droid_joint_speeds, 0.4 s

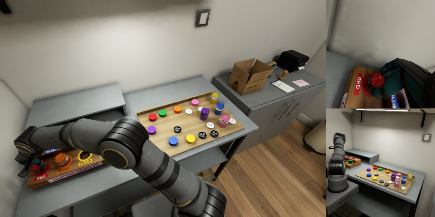R joints -40 44 17 70 -12 31 -1, 427 483 925, 0 0 -100, 54 84 0, 37, tips 13 13 105, 18 63 106, 3 62 106. Torso joints 511. Base. Camera 15 129 1485, 65 -27 -71, -38 -93 0

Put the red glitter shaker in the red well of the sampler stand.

[0.00, 0.00, 0.00, 0.00, 0.00, 0.00, 0.00, 0.41, 0.000, -0.025, 0.000, 0.001, 0.025, 0.000, -0.001, 0.023, 0.001, 0.000, 0.000, 0.000, 0.000]
